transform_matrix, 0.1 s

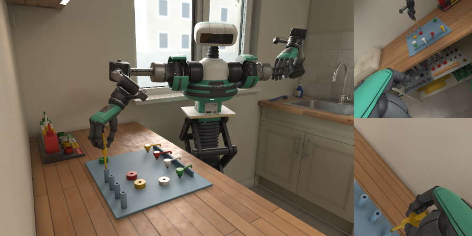R 512 -569 145, 6 -7 -100, 59 -80 10, 9, tips 15 36 123, 23 60 124, 6 61 124, -10 40 62, -21 39 56. L 299 236 337, 0 0 -100, -46 89 0, 96, tips 15 12 123, 21 -106 124, 4 -106 125, -13 -107 122, -28 -104 102. Base. Camera 1295 -510 438, -94 23 -26, 24 97 0
right matrix: 0.805 0.590 0.062 0.512 0.593 -0.802 -0.074 -0.569 0.006 0.097 -0.995 0.145; gripper: 0.009; thumb: 0.015 0.036 0.123; index: 0.023 0.060 0.124; middle: 0.006 0.061 0.124; ring: -0.010 0.040 0.062; little: -0.021 0.039 0.056
left matrix: -0.887 -0.463 -0.002 0.299 -0.463 0.887 -0.002 0.236 0.003 -0.001 -1.000 0.337; gripper: 0.096; thumb: 0.015 0.012 0.123; index: 0.021 -0.106 0.124; middle: 0.004 -0.106 0.125; ring: -0.013 -0.107 0.122; little: -0.028 -0.104 0.102
base: 0.000 0.000 0.000

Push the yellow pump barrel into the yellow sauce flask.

right matrix: 0.805 0.590 0.060 0.492 0.593 -0.802 -0.074 -0.580 0.004 0.095 -0.995 0.185; gripper: 0.000; thumb: 0.016 0.046 0.119; index: 0.023 0.055 0.123; middle: 0.006 0.055 0.122; ring: -0.010 0.040 0.059; little: -0.021 0.039 0.054
left matrix: -0.887 -0.463 -0.002 0.298 -0.463 0.887 -0.002 0.236 0.003 -0.001 -1.000 0.337
